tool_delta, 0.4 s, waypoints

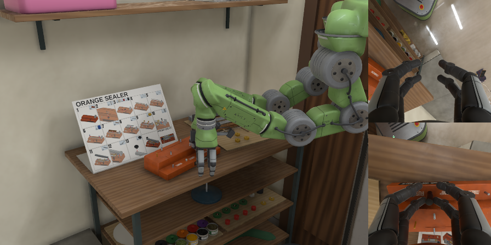R 70 647 1286, 0 100 0, -70 0 -71, 27, tips 18 -22 146, 18 22 147, -18 13 147, -18 -15 148. L 64 572 990, 0 100 0, 4 0 -100, 35, tips 18 25 147, 18 -25 147, -18 -25 147, -18 25 147. Base. Camera 716, 0 38 92, 100 1 0

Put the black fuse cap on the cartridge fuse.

R500500500500500500499t500500500i500500500m500511499r500490499 L500500500500500500501t500501500i500500500m500500500r500500500 B500500500
